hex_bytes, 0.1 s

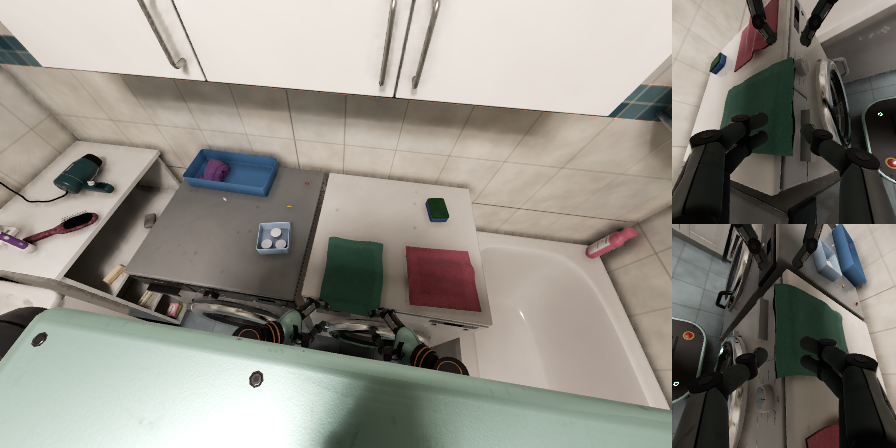R 108 729 136, -55 60 58, 11 -64 76, 35, tips 0 -27 145, 12 25 147, -12 26 147. L -38 729 158, 70 59 40, -11 64 -76, 35, tips 0 27 145, 12 -25 146, -12 -25 147. Base. Head 9 57. Camera 1641, 0 84 54, 100 0 0

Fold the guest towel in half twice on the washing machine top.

7D47B683A7637F6780B778008008008008008008008008007D584D83C8D27FA884B7F800800800800800800800800800800800800800800
